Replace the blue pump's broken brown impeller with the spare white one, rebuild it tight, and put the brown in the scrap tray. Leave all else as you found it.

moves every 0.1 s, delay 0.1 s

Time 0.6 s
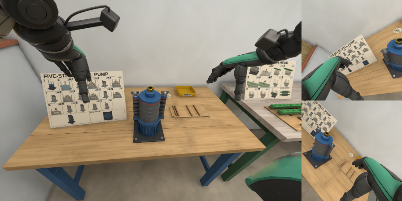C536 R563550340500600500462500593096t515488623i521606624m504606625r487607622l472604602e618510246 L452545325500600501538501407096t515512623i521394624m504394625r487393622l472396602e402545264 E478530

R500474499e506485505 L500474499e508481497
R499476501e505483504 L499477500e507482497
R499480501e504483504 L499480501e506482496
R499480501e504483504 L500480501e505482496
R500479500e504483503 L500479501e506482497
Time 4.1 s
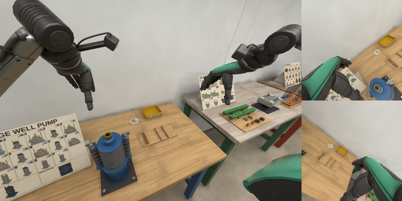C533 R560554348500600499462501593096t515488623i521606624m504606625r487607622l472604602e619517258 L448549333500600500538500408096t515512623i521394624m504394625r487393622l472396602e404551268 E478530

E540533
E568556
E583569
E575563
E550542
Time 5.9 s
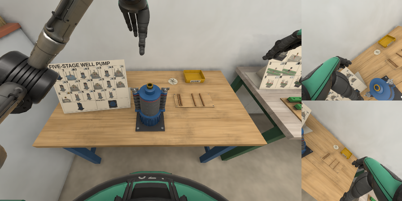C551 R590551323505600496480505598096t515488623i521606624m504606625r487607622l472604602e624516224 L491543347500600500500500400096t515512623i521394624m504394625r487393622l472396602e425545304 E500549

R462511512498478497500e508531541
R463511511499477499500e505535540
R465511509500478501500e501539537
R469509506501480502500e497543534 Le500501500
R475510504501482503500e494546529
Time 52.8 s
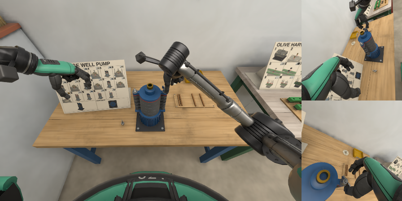C551 R517589342500600500534500594040t514518624i524572625m506572626r490540566l478539559e577579285 L429576326500600500429501429061t515491625i524415626m506416625r490460566l478461559e369533237 E500549

R488500491t501503500e501491508
R494500495t503501500e503492506
hold
Rt502500500
R500500500
R499500500500503500500t501504500i500496500m500496499e505488507
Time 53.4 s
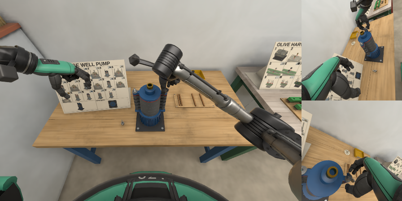C551 R513589339500600500534500594036t514522624i524572625m506572626r490540566l478539559e577577287 L429576326500600500429501429061t515491625i524415626m506416625r490460566l478461559e369533237 E500549

R498500500500510500500t501503500i500499500m500497499r500500499e513463520
R500500500500517500500t500500501m500499500r500499500e514445528
R501500501500520501500t500501500i500499500m500499500r500499500e507443526
R502500501500518501500t500507498i500496499m500497499r500500499l501500499e501456518
R501499500500510500500t500501500i500501500m499500500r500501500l501500500
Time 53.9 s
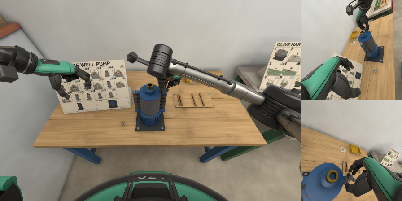C551 R512590339500600501554499584031t515524624i524570625m506569625r490540566l478539559e581555297 L429576326500600500429500429061t515491625i524415626m506416625r490460566l478461559e369533237 E500549

Rt500506499i500499500m500498500r500501499
R500499499499500500500t500497501i500501501m500501501r500500501l500500501
R500499500t500503500i500496500m500496500
Rt500502501i500496500m500496500
Ri500495500m500495500
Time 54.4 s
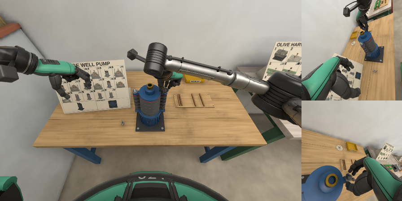C551 R513590339500600500559500581024t515528624i524567625m506566625r490540566l479539560e580554298 L429576326500600500429501429061t515491625i524415626m506416625r490460566l478461559e369533237 E500549

Rt500503500i500496500m500496500
Rt500504500i500495500m500495500
Rt500505500i500495500m500495500
Ri500495500m500498500
Ri500499500m500501500
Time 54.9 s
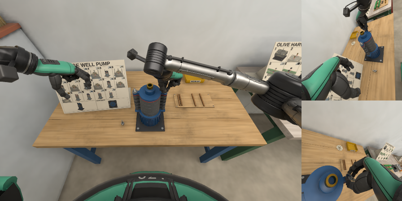C551 R513590339500600500559500581013t515533625i524561626m506561626r490540566l479539560e580554298 L429576326500600500429501429061t515491625i524415626m506416625r490460566l478461559e369533237 E500549

Rt500506498i499497499m500496498r500500499l500500499
Rt501513496i499495498m500493497r500500497l500500497
Rt501512496i499494498l501500497
Ri499493498m500492497r500500497
Rr500500497l501501497
Rr500500497
Rr500500497
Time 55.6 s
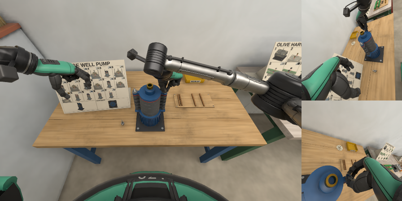C551 R513590339500600500559500581010t515535624i524559625m507560625r490540562l479539555e580554298 L429576326500600500429501429061t515491625i524415626m506416625r490460566l478461559e369533237 E500549

R500499500500492500500t501512496i499495498r500500497l500500498e510488500
R500500500500470500500e529478492
R501500500500451500500r500501497l500500498
R501499499500442501500t501514495i499495498l500501498
R501500500500441501500t501513496m499494498
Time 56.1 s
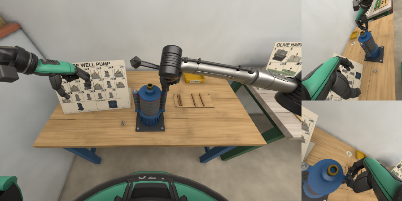C551 R513590339501600500516500599009t516535624i524559625m507559625r490540558l479540552e590548295 L429576326500600500429501429061t515491625i524415626m506416625r490460566l478461559e369533237 E500549

R500500500500441500500t500514495i498493498r499501499l500501499
R500499500500442500500t500515495i498492498m499493497l500501499
R500499500500444501500t499516494i498491497m500493497r500502499 L499500500
R500500501500447501500
R500500501500448501500
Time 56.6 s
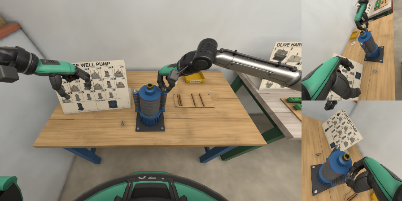C551 R513590339501600500425501567009t517535624i523559625m506558625r490542556l478542551e606545283 L429577326500600500429501429061t515491625i524415626m506416625r490460566l478461559e369533237 E500549

R499500501500448501500
R499500501499446500500
R499500501499443500500
R499500501500441500500
R499500500500440500500e455498531
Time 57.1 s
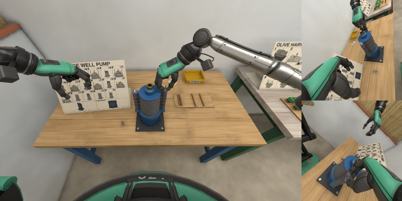C551 R513590340500600500402500479009t517535624i523559625m506558625r490543556l478542551e598548289 L429576326500600500429500429061t515491625i524415626m506416625r490460566l478461559e369533237 E500549

R499500500500440499500e451488531
R499499500500440499500
R498499500500440499500t498517494i499492497e448485522
R498500499500440498500e449477519
R498499499500440498500e454464514
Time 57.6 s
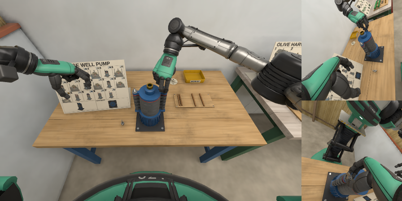C551 R513590340498600500469500405009t517535624i524559625m506557625r490543556l478542551e575544302 L429576326500600500429500429061t515491625i524415626m506416625r490460566l478461559e369533237 E500549

R498498499500440498500e459463509
R498498499500440498500e467468504
R499498499501440498500t497516494e477473501
R499497499501456498500
R500495499500479498500
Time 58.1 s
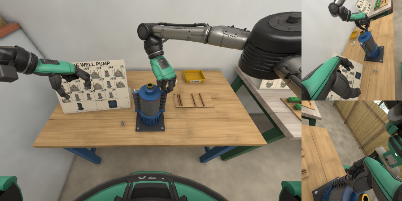C551 R513589340499600500569501427008t515536624i524560625m506559625r490543556l478542551e557527306 L429576326500600500429501429061t515491625i524415626m506416625r490460566l478461559e369533237 E500549

R500497499500494499500
R500498500500499499500
hold
hold
R500499499t500513496i498492498
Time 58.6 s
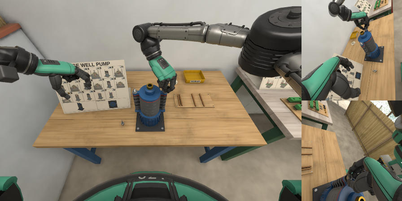C551 R513589340500600500572500431008t514536624i524559625m506559625r490543556l478542551e557526306 L429577326500600500429500429061t515491625i524415626m506416625r490460566l478461559e369533237 E500549

Rt500506498i499497499m500497498
Rt500499500i500501500m500501500
hold
Rt500499500i500502500m500502500
Rt500498500i500502500m500502500
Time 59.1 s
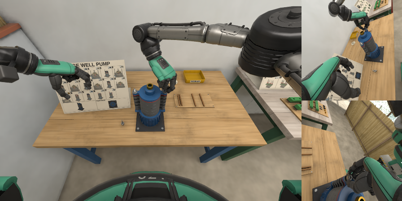C551 R513589340500600500572500431012t515534624i524561625m506561626r490543556l478542551e557526306 L429577326500600500429501429061t515491625i524415626m506416625r490460566l478461559e369533237 E500549

Rt500497500i500504500m500504500
Rt500494500i500506500m500505500r500500503l500499504
Ri500504500r500499504l500499503
Rr500498507l501498506
Rr500499504l500500503
